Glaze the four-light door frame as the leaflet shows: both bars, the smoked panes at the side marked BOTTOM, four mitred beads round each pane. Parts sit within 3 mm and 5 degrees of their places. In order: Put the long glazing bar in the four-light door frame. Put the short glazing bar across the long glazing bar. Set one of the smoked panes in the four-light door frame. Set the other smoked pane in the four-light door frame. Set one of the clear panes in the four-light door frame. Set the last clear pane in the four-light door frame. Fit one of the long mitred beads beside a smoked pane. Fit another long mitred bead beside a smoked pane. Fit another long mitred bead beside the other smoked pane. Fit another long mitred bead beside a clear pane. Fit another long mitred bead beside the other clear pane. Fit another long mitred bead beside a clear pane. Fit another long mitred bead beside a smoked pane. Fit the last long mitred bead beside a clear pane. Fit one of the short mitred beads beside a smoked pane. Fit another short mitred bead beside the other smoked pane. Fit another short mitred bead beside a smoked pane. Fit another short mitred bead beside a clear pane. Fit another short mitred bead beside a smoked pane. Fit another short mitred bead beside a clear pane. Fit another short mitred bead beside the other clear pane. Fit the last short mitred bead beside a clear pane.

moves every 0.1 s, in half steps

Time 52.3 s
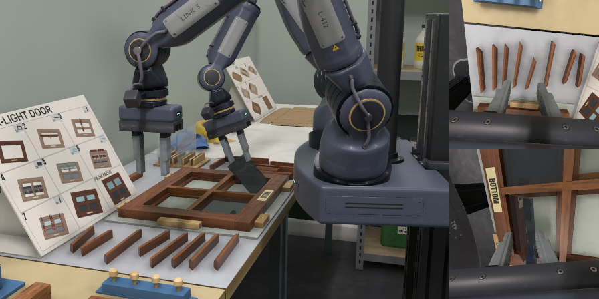C513 R507591612533594490411534529034e526468632 L463570512501600500405501531040e526467496

R470532511503500514500
R476534509505500513500
R481536507505500513500
R487534505505500513500
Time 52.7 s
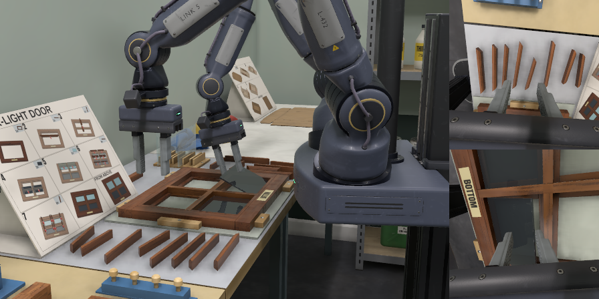C513 R502599613524597493408525530035e521471631 L463570512501600500405501531040e526467496

R493532503502500512500
R496524501501500508500
R499518503502500506500
R499510503
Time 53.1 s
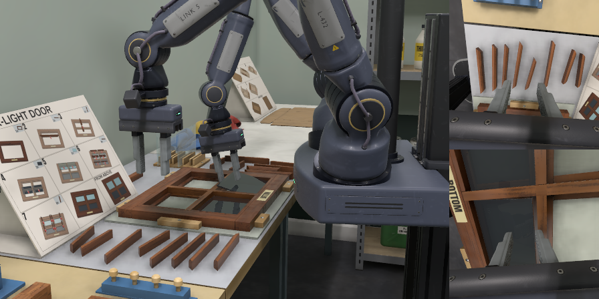C513 R501604614518598494407519531035e518473628 L463570512501600500405501531040e526467496

R499504503
R497500503
R496496501
R496484501
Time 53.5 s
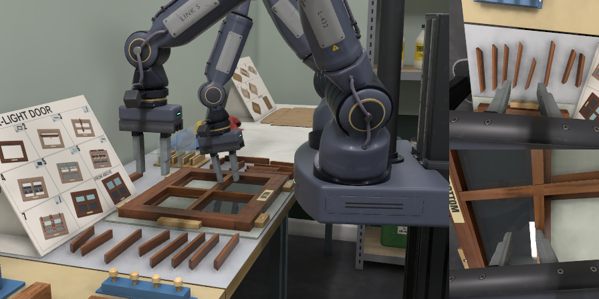C513 R500603614519598494407519531034e518474628 L464570512501600500405501531040e526467496

R496474501
R499480503
R501492502
hold
hold
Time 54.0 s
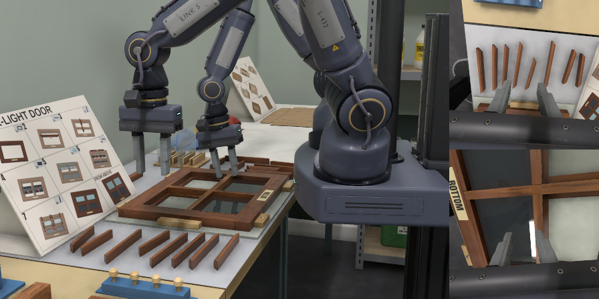C513 R499600614518598494407519531034e520472629 L464570512501600500405501531040e526467496

R501482504500500500486
R497464514
R480454548499500503500
R462454587500500504500
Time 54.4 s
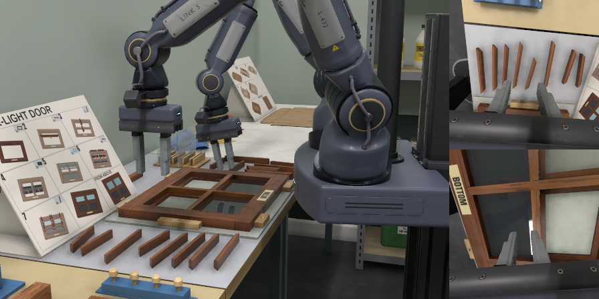C513 R498595618518598494407519531020e524469632 L464570512501600500405501531040e526467496

R450458617503500507500
R446460629504500509500
R443462633504500511500
R443462633504500511500
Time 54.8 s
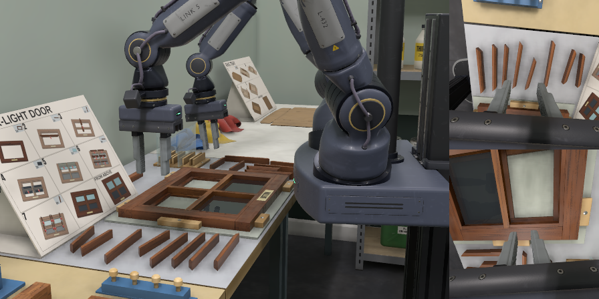C513 R487586643512599496406513531020e529468643 L464570512501600500405501531040e526467496

R442460635504500511500
R443460633504500511500
R443462633504500511500
R444464628504500511500e487528545
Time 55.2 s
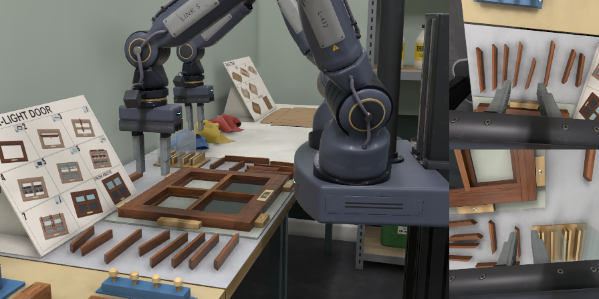C513 R474578671504600498405505531020e530470652 L464570512501600500405501531040e526467496

R449472620504500509500e480534544
R458486599e475538537
R473510564503500503500
R489526528
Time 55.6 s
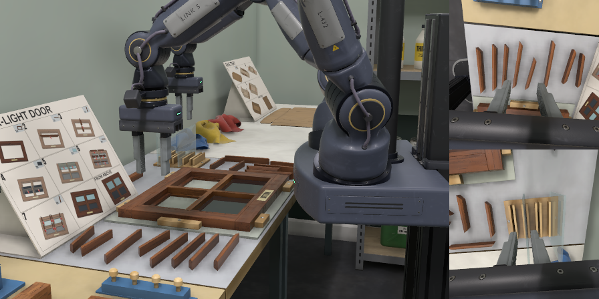C513 R466576691500600500405501531020e525477660 L464570513501600500405501531040e526467496

R500522504
hold
hold
hold
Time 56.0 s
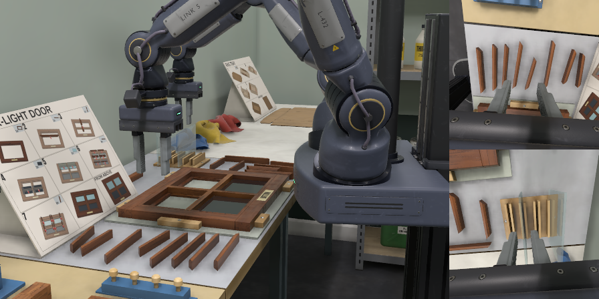C513 R465579692500600500405500531020e524479660 L464570512501600500405501531040e526467496

hold
hold
R501498497
hold
R501498497
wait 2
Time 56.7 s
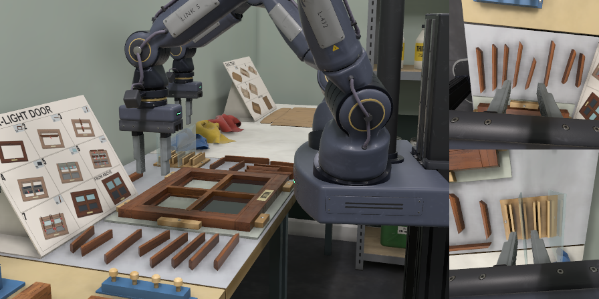C513 R465579692500600500405500531020e524479660 L464570512501600500405501531040e526467496

hold
R504514499
R504530499
R504540500
R504536500500500500480
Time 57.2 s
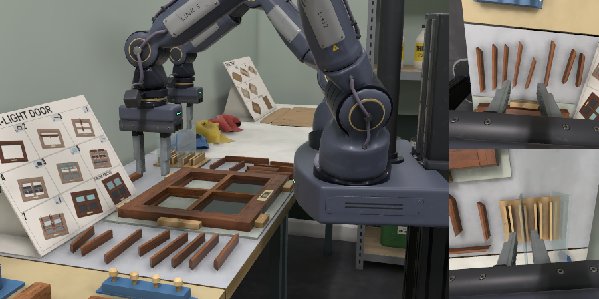C513 R465584692500600500405500531020e522481661 L464570512501600500405501531040e526467496

R504524499
hold
hold
hold
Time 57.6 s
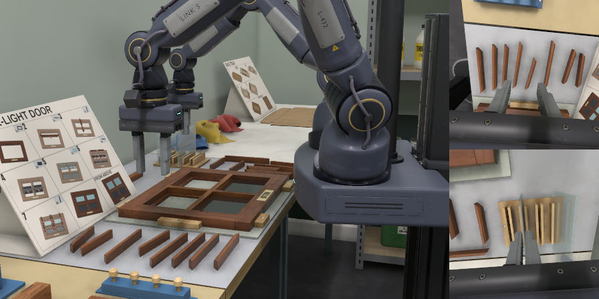C513 R465587692500600500405500531004e521482661 L464570512501600500405501531040e526467496

hold
R502494499
R502480499
R503462497
R503440484
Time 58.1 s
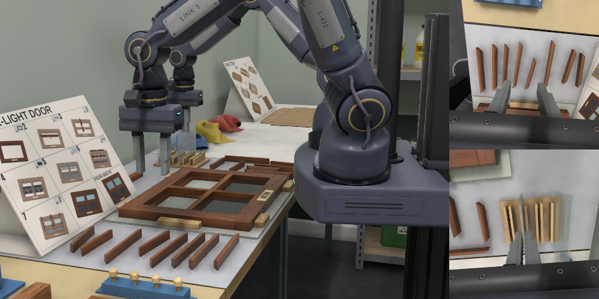C513 R466584691500600500405500531003e523480661 L463570513501600500405501531040e526467496

R501428463
R501448423500500504500
R500478387501500508500
R499496366502500510500
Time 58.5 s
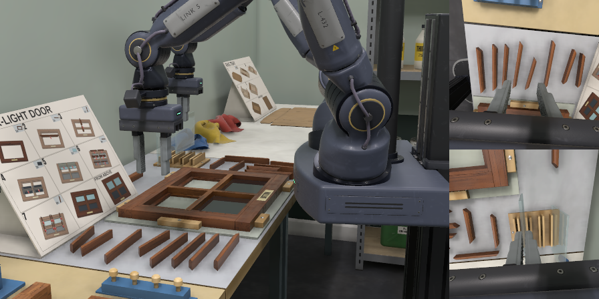C513 R465574677497600501405497531003e528472654 L464570512501600500405501531040e526467496

R498498364503500514500
R498500364502498516500
R499500361503498518500
R498498364503500518500
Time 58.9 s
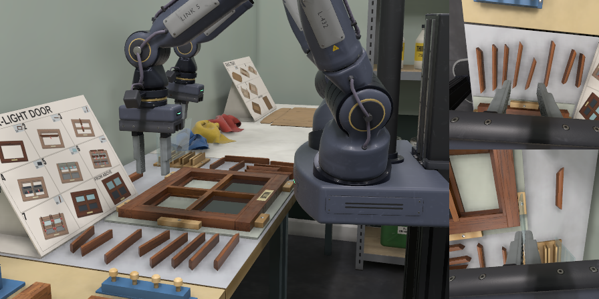C513 R464575649486599503406486530003e532466642 L464570512501600500405501531040e526467496

R499498361503500518500
R500498363502500516500
R498498364502500516500e503492418
R497498367504498516500e504496409
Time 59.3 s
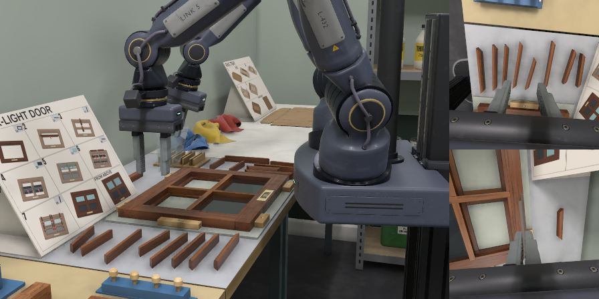C513 R464575621474596505408474530003e534463626 L464570512501600500405501531040e526467496

R499498366502498516500e507502399
R500498363502500516500e514508394
R500500374502500512500
R500510397501500508500
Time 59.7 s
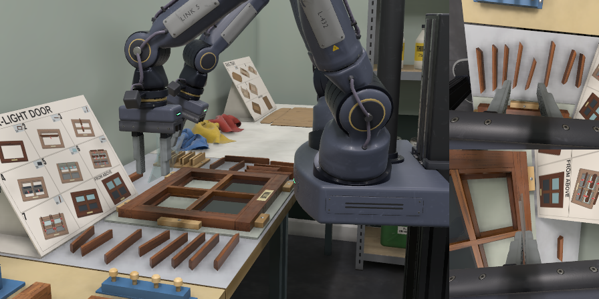C513 R463575594464593507411464529003e536464606 L464570512501600500405501531040e526467496

R502520425
R503528463
R502530489
R502520499
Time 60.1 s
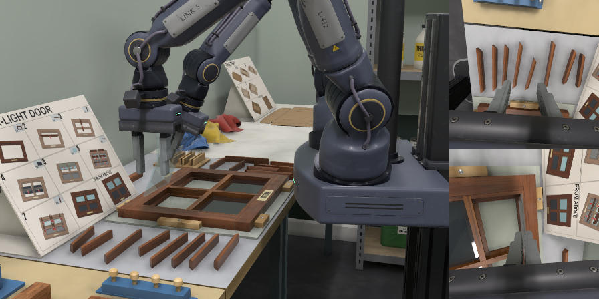C513 R463580583463593507412463529003e535468596 L463570512501600500405501531040e526467496

hold
R503498501
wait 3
R501498504
hold
hold
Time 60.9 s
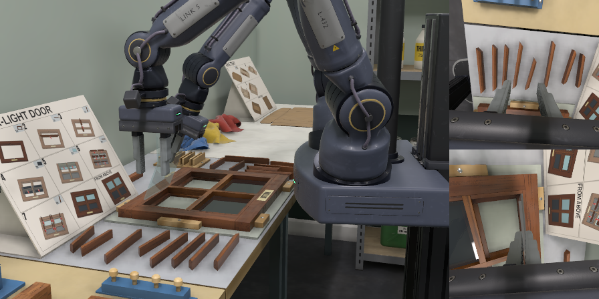C513 R463582583463593506412463529003e534468595 L463570512501600500405501531040e526467496

R503498503
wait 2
R503504501
R503510501
R503510503
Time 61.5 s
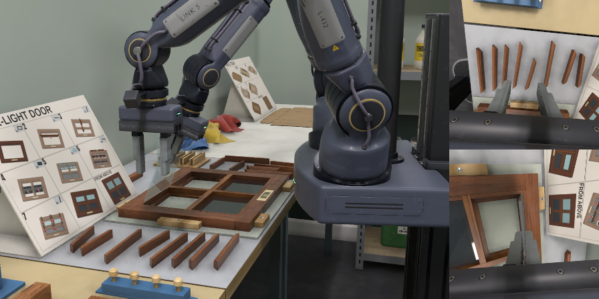C513 R463583583463593506412463529003e534469595 L464570512501600500405501531040e526467496

R504506505503500501500
R501506504504502500500
R501508497506502500500
hold
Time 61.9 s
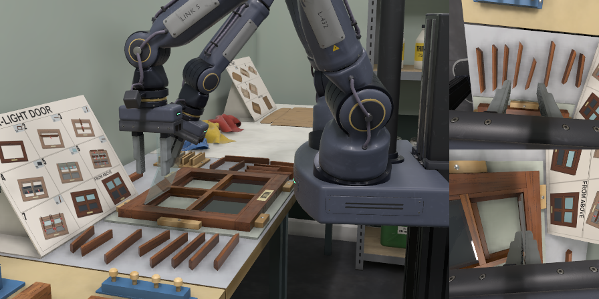C513 R463585584463593509412462529003e533471592 L464570512501600500405501531040e526467496

R502500499502500499500
hold
R501498502
hold
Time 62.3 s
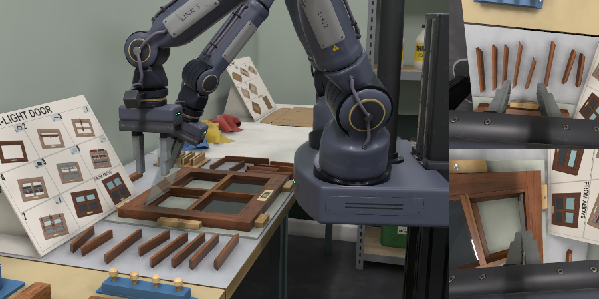C513 R463585583464593510412462529003e533471591 L463570512501600500405501531040e526467496

R500504500502502499500
R499510498504502499500
R499510498
R500508500501500502531
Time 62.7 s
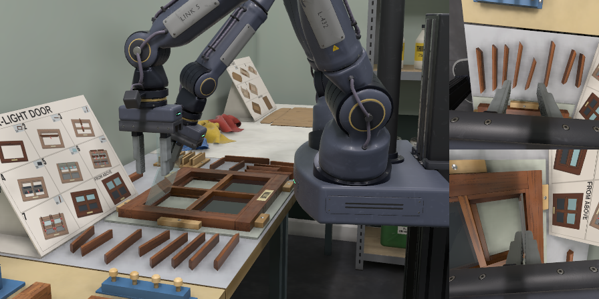C513 R462587583465593512412463529003e532473589 L463570512501600500405501531040e526467496

R501504502
R501502504500500500500
hold
hold
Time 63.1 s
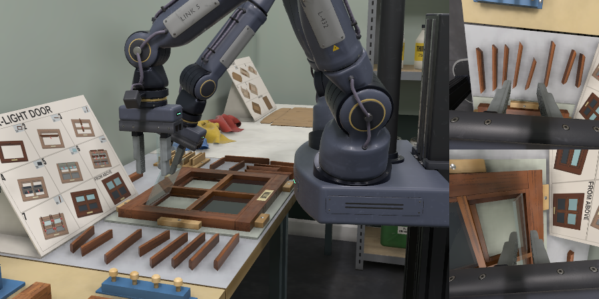C513 R462588583465593512412463529026e532473589 L464570512501600500405501531040e526467496

R503498501
hold
R510502498
R518506496
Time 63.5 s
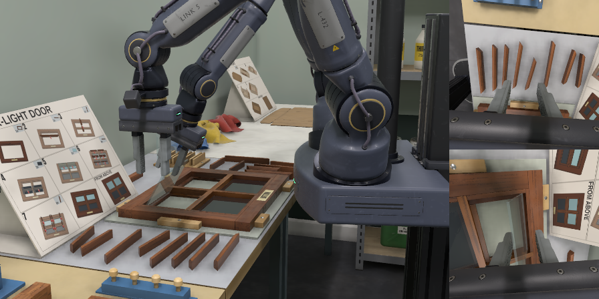C513 R462588583465593512412463529034e532473589 L463570512501600500405501531040e526467496

R529514493499500496500
R536520493497500493500
R538528492496500489500
R535532491495500487500
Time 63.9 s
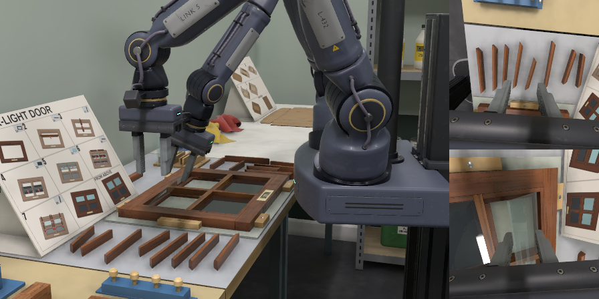C513 R469592581469594510410467530034e532474588 L464570512501600500405501531040e526467496

R529536493495500487500
R523536493495500487500
R518534496496500489500
R512530498496500489500
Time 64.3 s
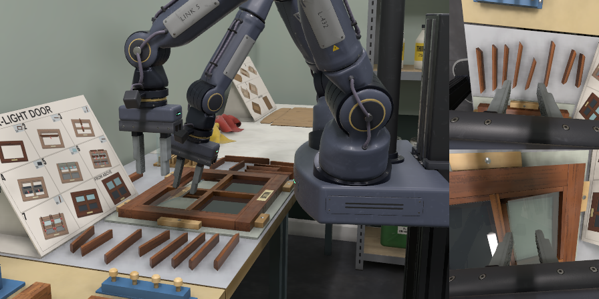C513 R473600579477597508408476531034e527477589 L463570512501600500405501531040e526467496

R508522499497500493500
R504516500498500494500
R504510500
R507504502e492502507
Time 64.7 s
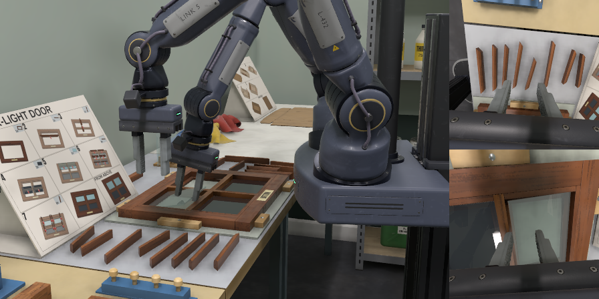C513 R474604579482598506407481531035e523479590 L464570512501600500405501531040e526467496

R509498501
R508494499
R508486499
R506476500
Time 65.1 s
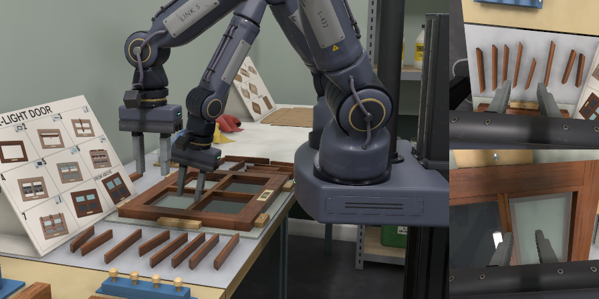C513 R476603578482598506407481531034e524478591 L463570512501600500405501531040e526467496

R504478500
hold
hold
hold
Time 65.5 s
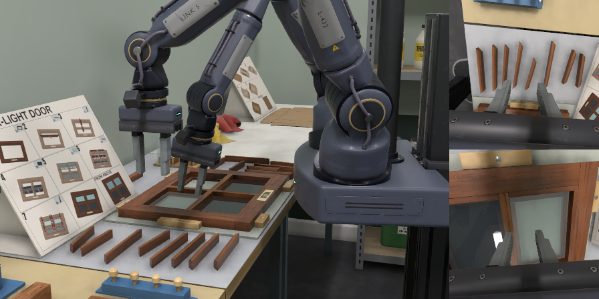C513 R476600578482598506407481531034e525476592 L463570512501600500405501531040e526467496

R501484504500500500486 L517508500500500500482
R499468513 L536522499
R490460548 L567546496
R482462588499500498500 L592566495501498502500
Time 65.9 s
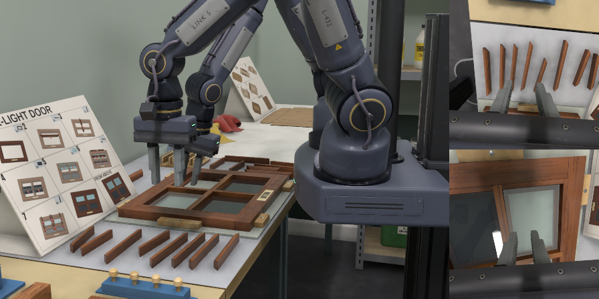C513 R474594584482598506407481531020e527473596 L473577511501600500405501531029e528466495

R474468619499500496500 L610578497
R470472631498500494500 L616582495500498500500
R471474637498500494500 L603580495500498500500
R471474637498500494500e490496611 L582574497
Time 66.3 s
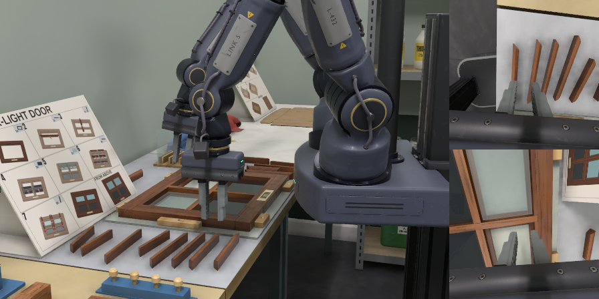C513 R468589611485599504406485531020e524469617 L494594510500600500404500529022e529466494

R471474633499500492500e496502602 L547558499
R471474637499500492500 L523546500
R471474637497500493500 L506526500
R471474633498500494500
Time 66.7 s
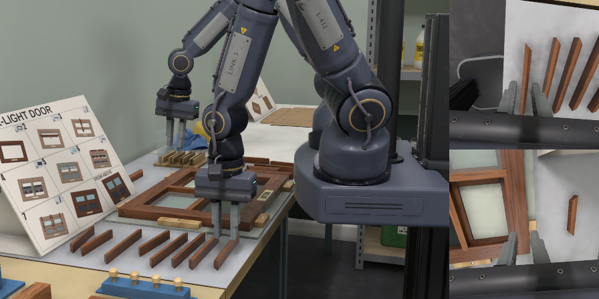C513 R462584639491600503405491531020e524470637 L498602510500600500404500529022e521470496

R472472635498502494500
R472474635499500492500
R470474635499500492500
R470474631497500493500
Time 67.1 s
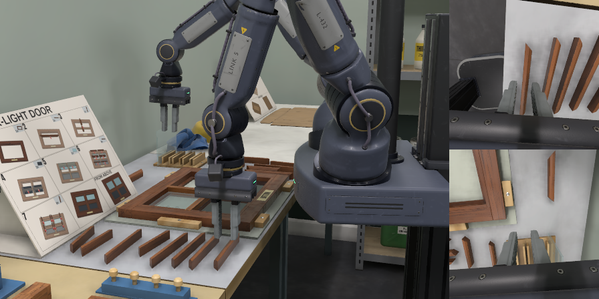C513 R457579663496600502405496531020e522475649 L498602510500600500404500529022e521470496

R471472637498502494500
R472476630499500496500
R474486617501500497500
R478500596
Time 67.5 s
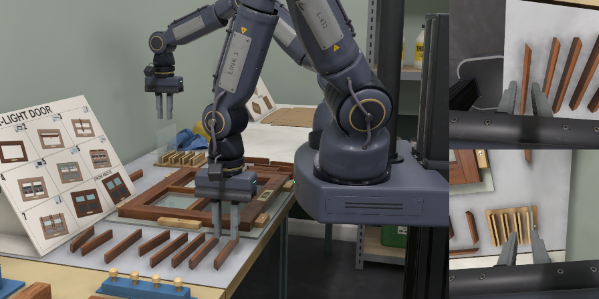C513 R450575692500600500405500532020e517485660 L498602510500600500404500529022e521470496

R488518560500500500500 L502500499
R495528526500500500500
R499520503
hold
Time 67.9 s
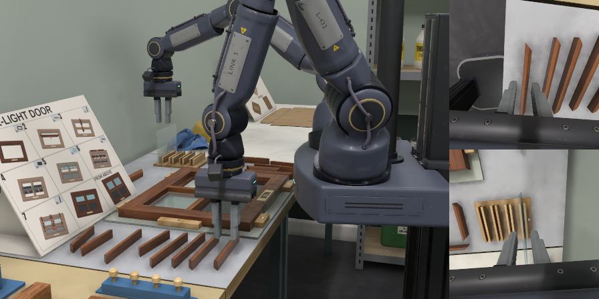C513 R448579697500600500405500531020e514492664 L498602510500600500404500529022e521470496

hold
R502498499
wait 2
R503498497
hold
R501498497
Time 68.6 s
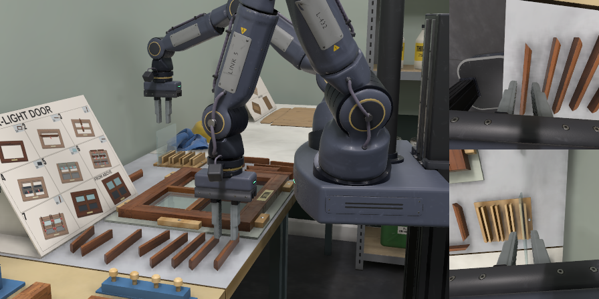C513 R449579697500600500405500532020e514492663 L498602510500600500404500529022e521470496

hold
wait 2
R504514499
R504530499
R506540500
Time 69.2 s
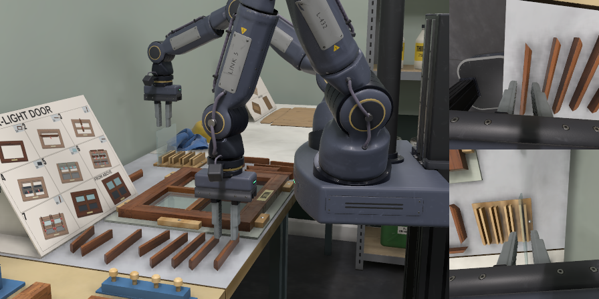C513 R449583697500600500405500531020e513493664 L498602510500600500404500529022e521470496

R504536500500500500480
R504524500
hold
hold
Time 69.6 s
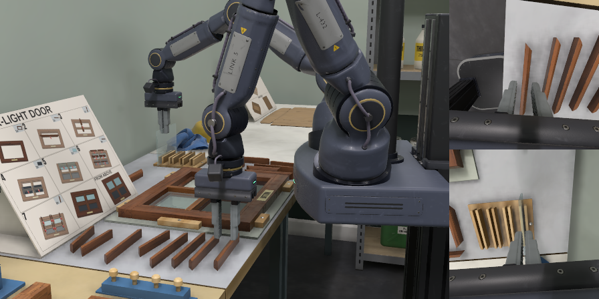C513 R449587697500600500405500531004e512495664 L498602510500600500404500529022e521470496

hold
hold
R502494499
R502480499
R503460497
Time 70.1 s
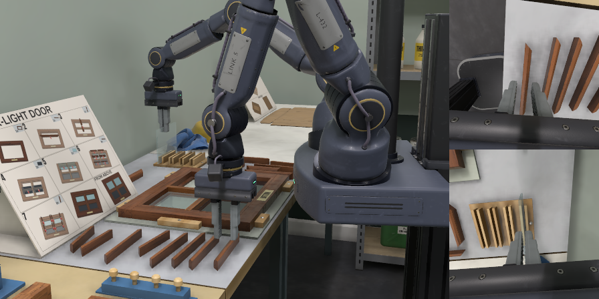C513 R449585697500600500405500531003e512495664 L498602510500600500404500529022e521470496

R507438485
R514428465501500502500
R528450427502500506500e545428472
R541478395502498512500
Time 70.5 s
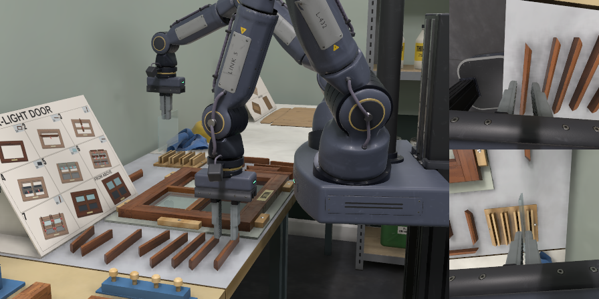C513 R453575687497600501405497531003e518484660 L498602510500600500404500529022e521470496

R547496375503498518500
R548498371504500522500
R548498373504500522500
R548500371504500522500
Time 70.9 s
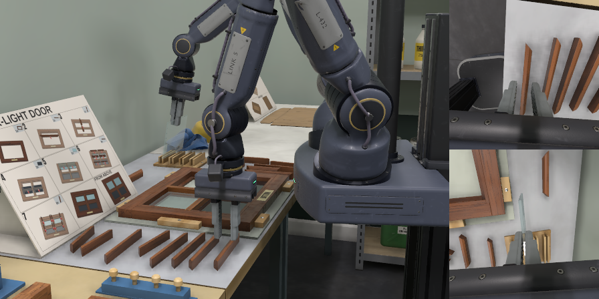C513 R462575661481598504407481530003e531469651 L498602510500600500404500529022e521470496

R548500373504498522500
R548498371502498523500
R547498375503500520500
R547502380502500516500
